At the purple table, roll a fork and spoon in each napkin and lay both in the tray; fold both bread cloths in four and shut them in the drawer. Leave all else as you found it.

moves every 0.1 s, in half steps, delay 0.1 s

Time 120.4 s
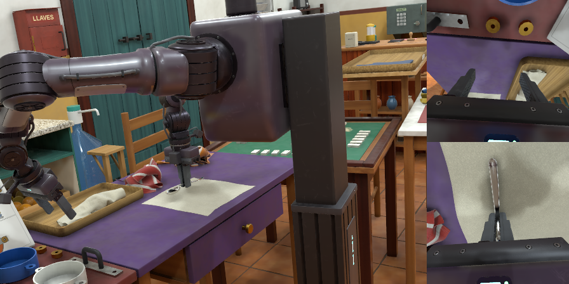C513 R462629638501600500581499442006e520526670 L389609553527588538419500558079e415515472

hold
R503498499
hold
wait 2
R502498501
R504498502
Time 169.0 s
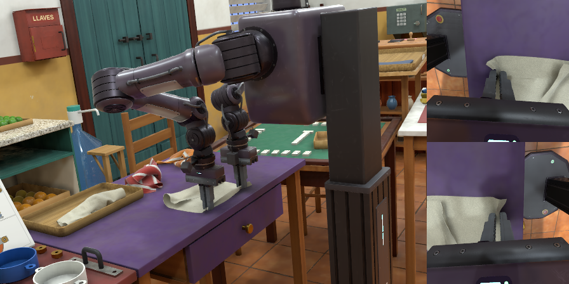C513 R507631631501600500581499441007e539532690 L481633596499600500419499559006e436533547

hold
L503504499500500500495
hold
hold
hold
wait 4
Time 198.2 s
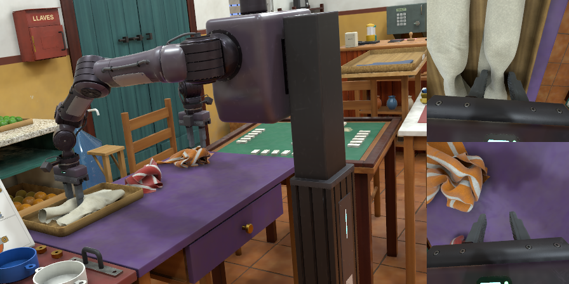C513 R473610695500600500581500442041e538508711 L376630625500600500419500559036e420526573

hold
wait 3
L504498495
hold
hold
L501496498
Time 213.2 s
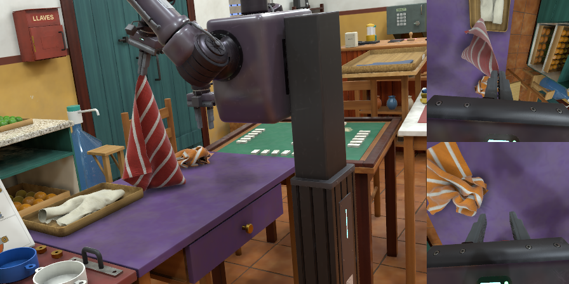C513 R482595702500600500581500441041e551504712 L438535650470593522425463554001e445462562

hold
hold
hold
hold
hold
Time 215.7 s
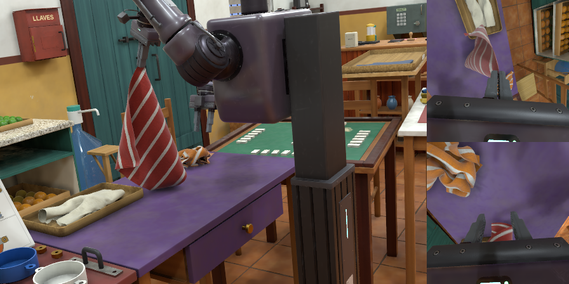C513 R478597695478592468581500441045e566512713 L438528647469593522450465579001e449459557

R494500481479500516500 L502480490492522505500e514490492
R494502481479500516500 L500482489492522504500e513490494
R494500483479500516504 L502482490494522504500
R493500485480500514500 L502482490493522506500
R493500485480500514500 L502482488493522506500
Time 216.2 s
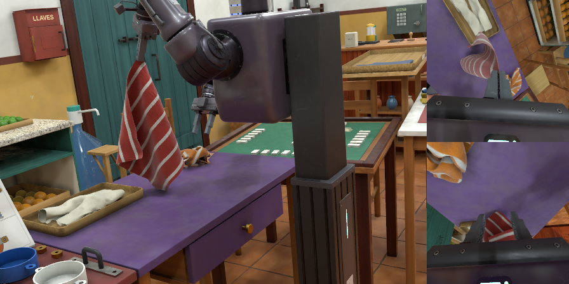C513 R476598691466581453581500442045e572516712 L438523645470593522468468589001e452456554

R495498483480500514500 L502482490494520504500
R497498486480502514505 L502484490494518504500
R496498488485502512500 L501488492494514504500
R497498490491500507500 L501492492497510503500
L500494494
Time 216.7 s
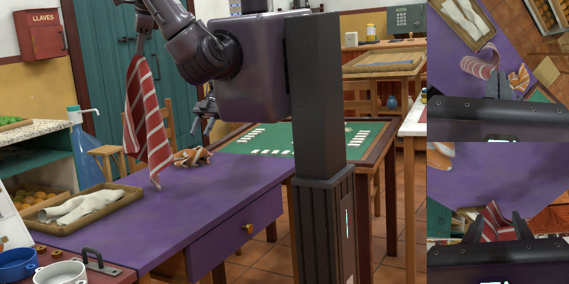C513 R474598688456566439581500441050e575520711 L439519644470593522487473595001e454455552

L500498496500502500500
hold
hold
hold
hold
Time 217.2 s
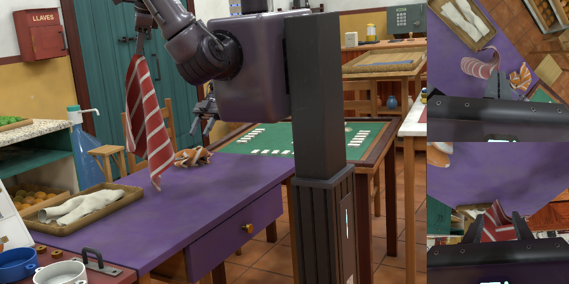C513 R474598688455565438581500441050e575520711 L439519643470593522489473596001e454455552

L501498496
L501498496
hold
hold
hold
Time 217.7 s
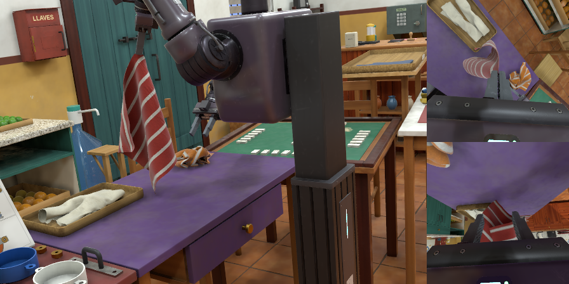C513 R474598688455565438581500441050e575520711 L439519643470593522488473596001e454455552

hold
hold
hold
hold
hold
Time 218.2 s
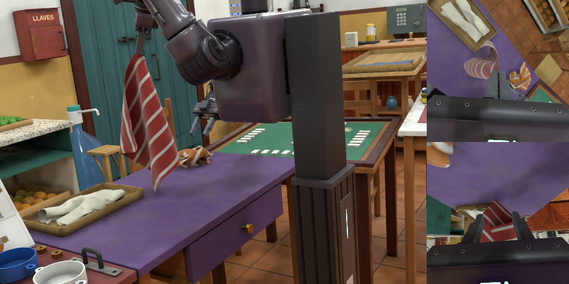C513 R474598688455565438581500441050e575520711 L439519643470593522488473596001e454455552

hold
hold
hold
hold
hold
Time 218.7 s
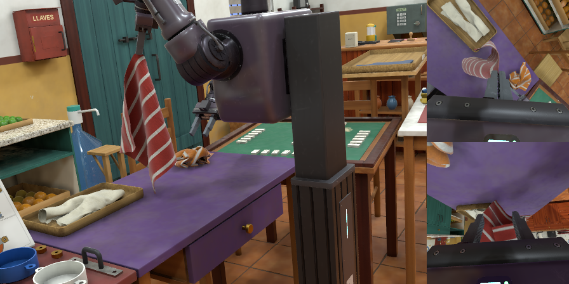C513 R474598688455565438581500441050e575520711 L439519643470593522488473596001e454455552

hold
hold
hold
hold
hold
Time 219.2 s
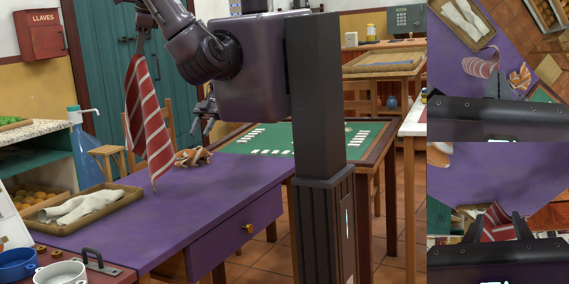C513 R474598688455565438581500441050e575520711 L439519643470593522488473596001e454455552

hold
hold
hold
hold
hold
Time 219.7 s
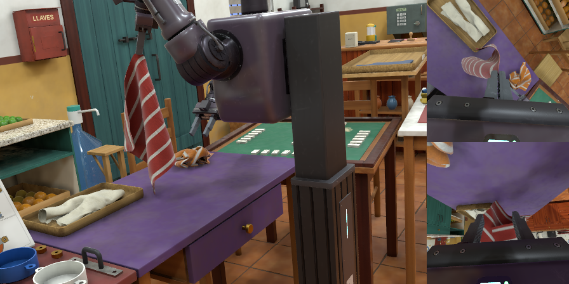C513 R474598688455565438581500441050e575520711 L439519643470593522488473596001e454455552

hold
hold
hold
hold
hold
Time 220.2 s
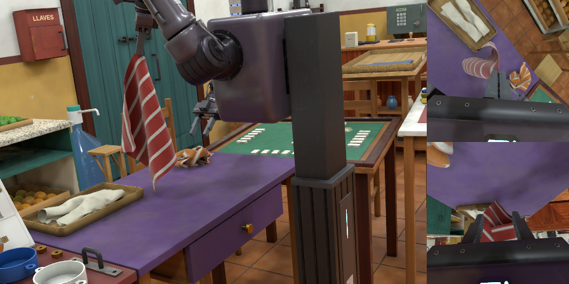C513 R474598688455565438581500441050e575520711 L439519643470593522488473596001e454455552

hold
hold
hold
hold
hold
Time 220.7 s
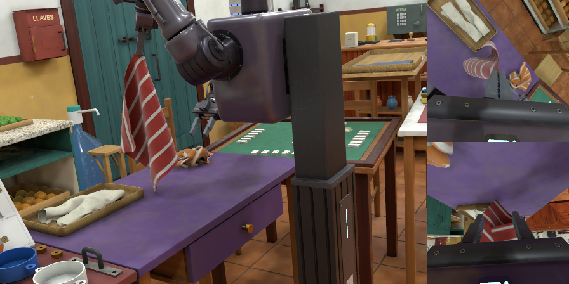C513 R474598688455565438581500441050e575520711 L439519643470593522488473596001e454455552

R500498496 L501498496499504502500
R498498493499500502500 L501498496497510503500
R496498492 L501498496494516504500
R495498492 L501498496494522504500
R493500491 L501498496492524505500
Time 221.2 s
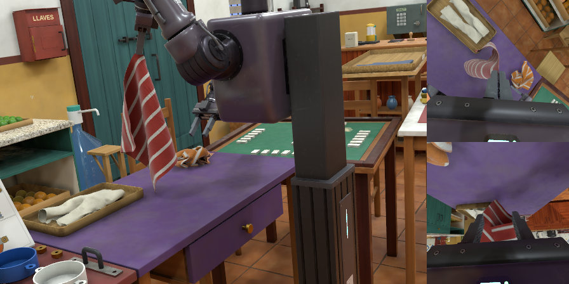C513 R474598687455564438581500441050e575520711 L439519643470593522496476597001e455454552

R493500489500500500497 L500498496492524505500
R493498491 L501498498492526505500e510494502
R493498491 L501498496493526506500
R493498489 L501498496493524508500
R493498489497500501500 L500498496491524507500
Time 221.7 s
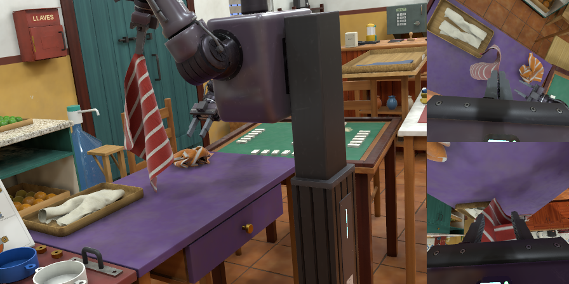C513 R472598685455564438581500441047e573520712 L439518643470593522521483596001e457453551

R493498491 L501498496492526505500
R495498492 L501498496492526505500
R493498491 L500498496492524505500e498502506
R493498491 L501498496493524506500
R493498491 L501498496493526506500
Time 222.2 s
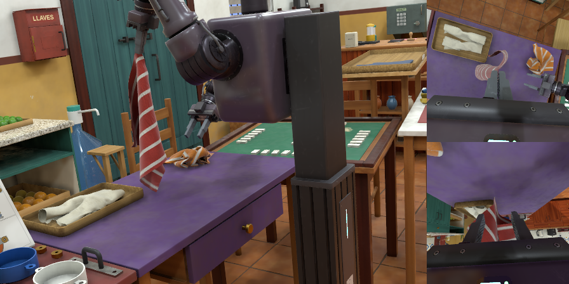C513 R469598683455563437581500441047e571521712 L439518643470593522546494589001e458453551

R493498489500500500497 L501498496492526505500e498502506
R493498489 L501496496492524505500
R493498491 L501498496491524507500
R495498492499500502500 L501498496491526507500
R495498492 L501498496492526505500e494502504
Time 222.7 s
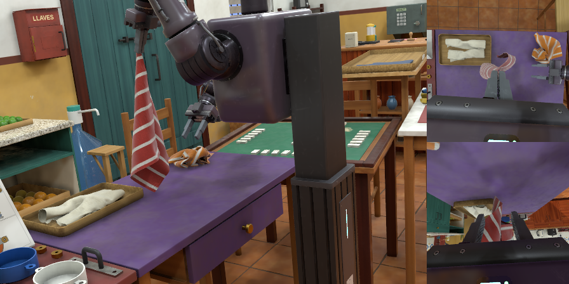C513 R467598681455563437581500441047e570521713 L439518643470593522564503576001e459453551

R493498489 L501498496493524506500
R492498488 L499498497493524506500
R493498491 L500498496492526505500
R493498491500500500495 L501498496492526505500e495502507
R493498491 L501498496492526505500
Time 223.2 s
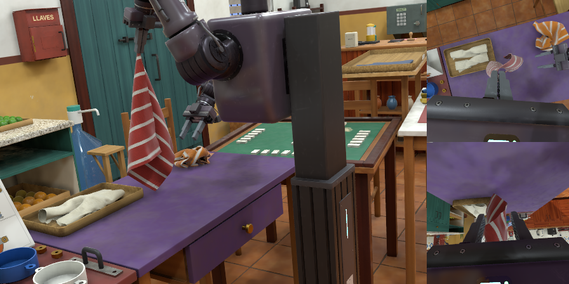C513 R465598679454562437581500442044e568521713 L439518643470593522581513558001e459452551

R493498491 L501498496492524505500
R495498492499500502500 L501498496493524508500e495504507
R495498490e491496501 L501496496493526508500e486508508
R493498489 L501498496492526505500
R491498490 L499498497492524505500
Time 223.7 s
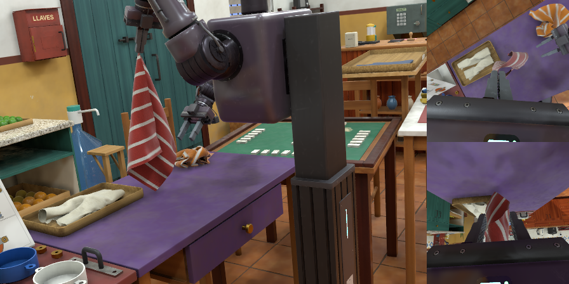C513 R463597677454562436581500442042e566521713 L439517643470593522592523532001e457453551

R495500492 L501498498492524505500
R495498492 L501498496493522506500
R496498492 L501498496496516505500
R498498493498500499500 L501498496497512503500
R498498495
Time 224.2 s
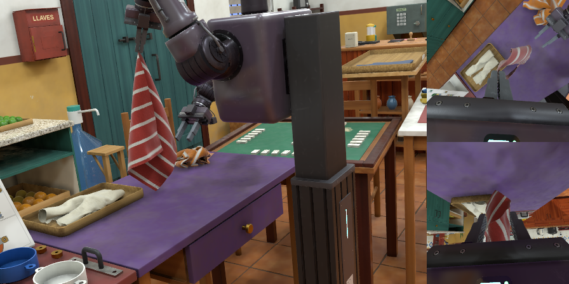C513 R461598676454562436581500442042e564521713 L439517644469593522595528513001e458453551

R499498497 L500498496500502500500
hold
hold
hold
hold
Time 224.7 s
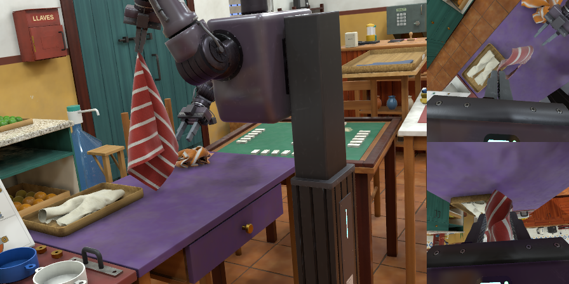C513 R461598675454561436581499442042e564521713 L439517643470593522595529510001e458453551

L501500496
hold
hold
hold
hold
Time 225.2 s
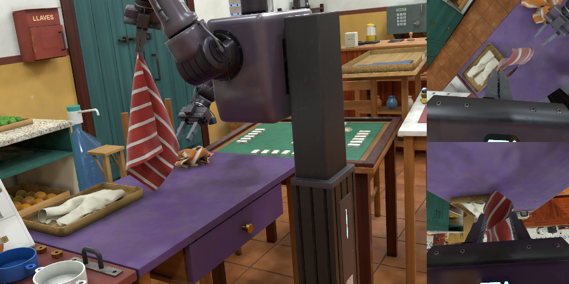C513 R461598675454561436581500442042e564521713 L439517643470593522595529510001e458453551

hold
hold
hold
hold
hold
hold
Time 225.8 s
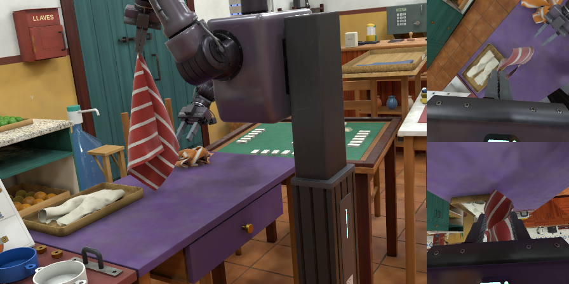C513 R461598675454561436581500442042e564521713 L439517643470593522595529510001e458453551

hold
hold
hold
hold
hold
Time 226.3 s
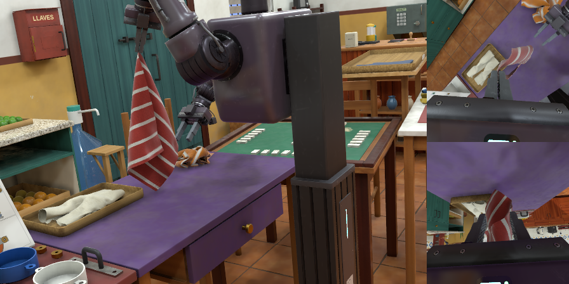C513 R461598675454561436581500442042e564521713 L439517643470593522595529510001e458453551

hold
hold
hold
hold
R501496496499500502500 L501498496497504501500
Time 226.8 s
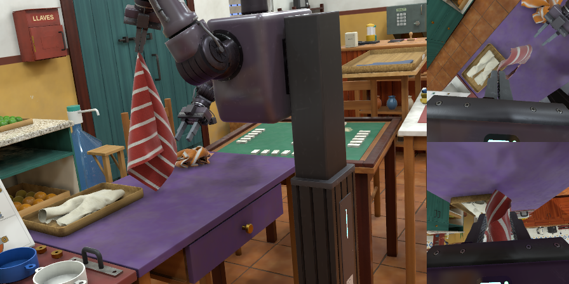C513 R461598675454561436581500442042e564521713 L439517643470593522595529510001e458453551

R500494496 L501496496497510503500
R500492496497498501500 L501496496496516505500
R500490494495496502500 L501496496494522504500
R501490492495494502500 L500496496492524505500e497502508
R501490492495494502503 L499494497492526505500
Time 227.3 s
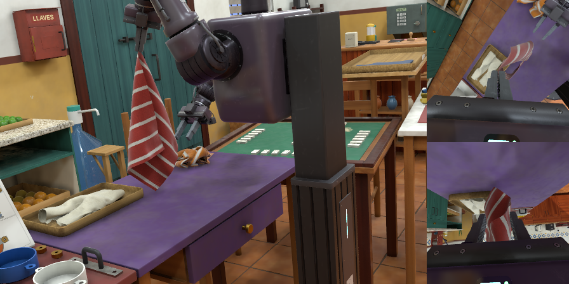C513 R461596675455558432583499444042e564521713 L439516643470593522594533493001e459452551

R500488494497496503500 L501496498492526505500
R500488494497496503500 L501494496491526507500
R503488492495494502500 L502494494491526507500e498500506
R503488492495494502500 L501496496492526505500
R500490494495496502500 L500496496492526505500
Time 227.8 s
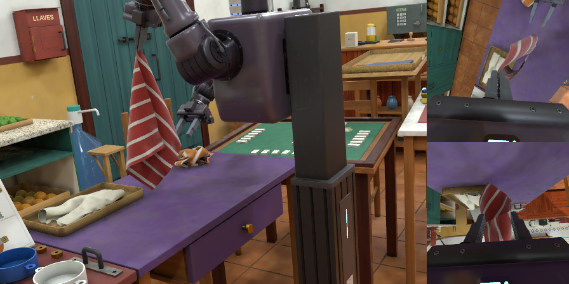C513 R461593673457554428585499448045e563521714 L439515643470593522587536467001e460452551

R498490493495496502500 L500496496492526505500
R501488492495494502500 L501496496492526505500e500502504
R503488492495494502503 L501494496493526508500
R500488494495496502500 L501494496493524508500e493502506
R500488494495496502504 L501494496492524505500e486504510
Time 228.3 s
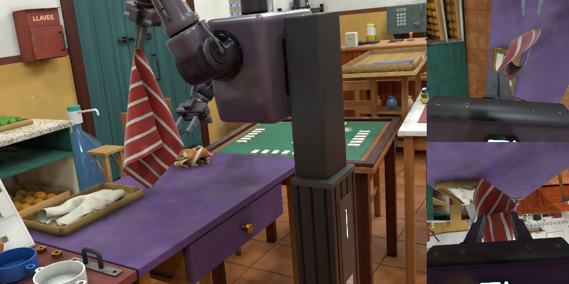C513 R461590672459549423588498452045e562522714 L439514643469593522575538445001e461452551

R501488492495494502500 L501496496492526505500
R501490492494494504506 L500496496492526505500
R501488492494496504500 L501494496492526505500
R500488494495496502500 L501494496491526507500
R500488494495494502500 L501496496491526507500
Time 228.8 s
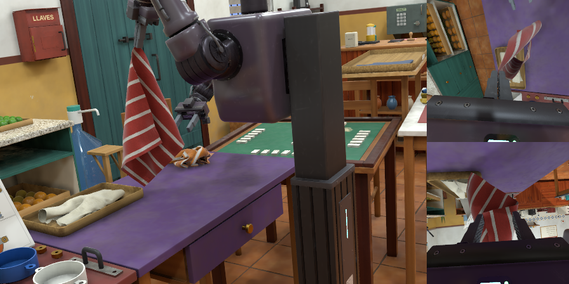C513 R461587671461544419590499456051e561522714 L439513643470593522557536426001e460452551

R500488494495494502500 L501496496492526505500
R500488494495496502500 L499494497493526506500e496502505
R501488492497496503503 L500494496493526506500e489506507
R501488492497496503500 L501496496492524505500
R500488494495494502504 L501496496491524507500
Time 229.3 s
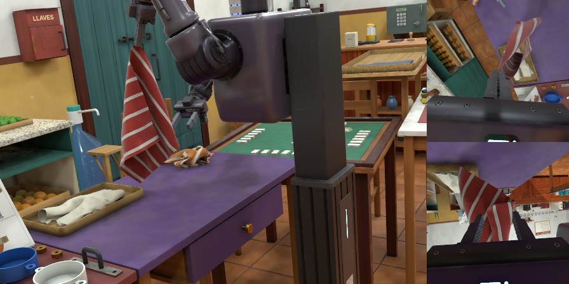C513 R461585670464539415592499460051e560522714 L439512643470593522534532411001e460452551

R502490494495494502500 L501494496491526507500
R503490492495496502505 L501494496492526505500
R501488492495496502500 L501496496492526505500
R500488494495494502500 L500496496492526505500
R500488494495494502500 L500496496492526505500
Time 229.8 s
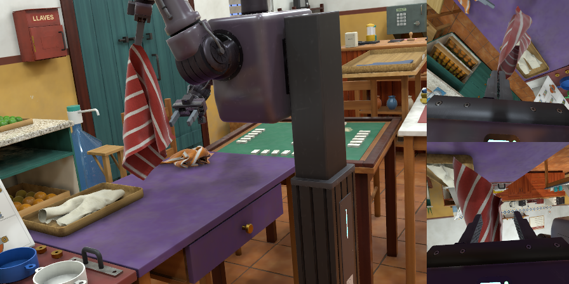C513 R461581669468533411594499466056e558523714 L439511643470593522506525403001e463451551

R500488494495496502500 L501494496493526508500
R503488492495496502503 L501494496493526508500
R503488492495496502500 L501496496492526505500
R501488492495494502500 L501496496492524505500
R500490494497494503500 L501496496493522506500
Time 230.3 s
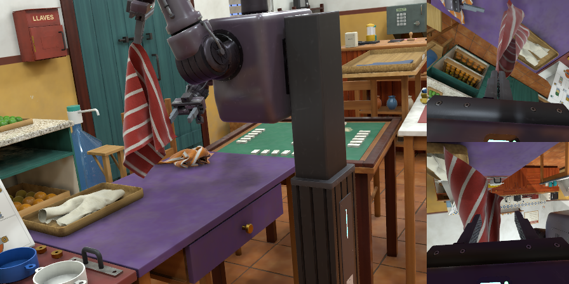C513 R461579668471528409595500469059e557523714 L439510643470593522483517403001e465450550

R500492496497496503500 L500496496494518504500
R500494496 L500496496495512502500
hold
hold
hold
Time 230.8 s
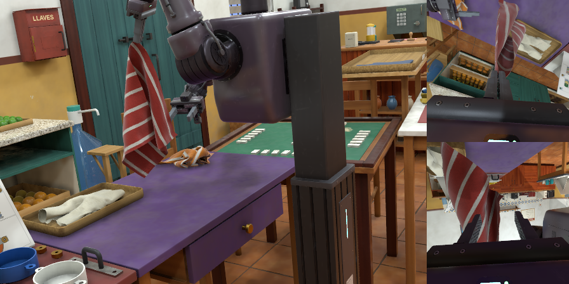C513 R461578667473526407596501472059e556523714 L439510643470593521471512405001e467449550

hold
hold
hold
L502500494
hold
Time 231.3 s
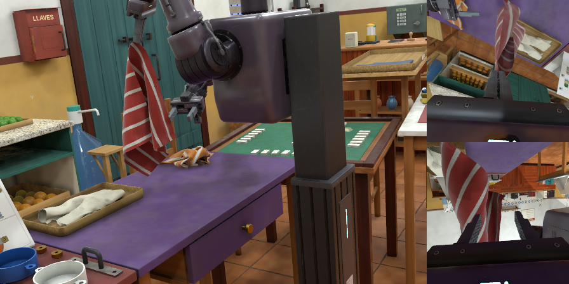C513 R461578667473526407596501472059e556523714 L439510643470593521471513405001e467449550

hold
hold
hold
hold
hold
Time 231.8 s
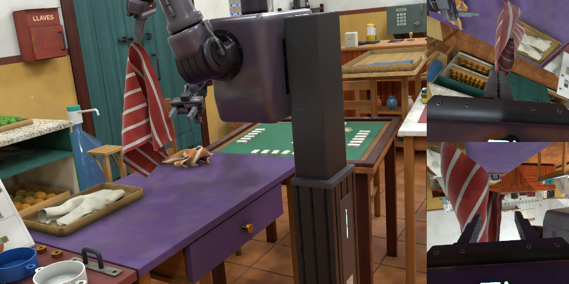C513 R461578667473526407596501472059e556523714 L439510643470593522471513405001e467449550

hold
hold
hold
hold
hold
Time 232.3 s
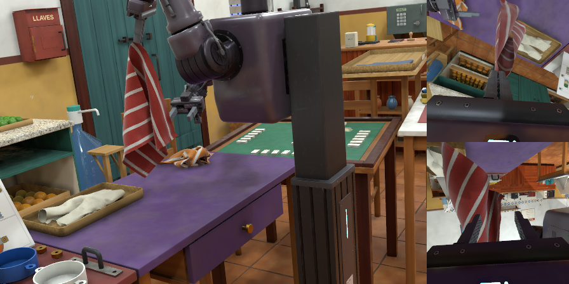C513 R461578667473526407596501472059e556523714 L439510643470593522471513405001e467449550

hold
hold
hold
hold
hold
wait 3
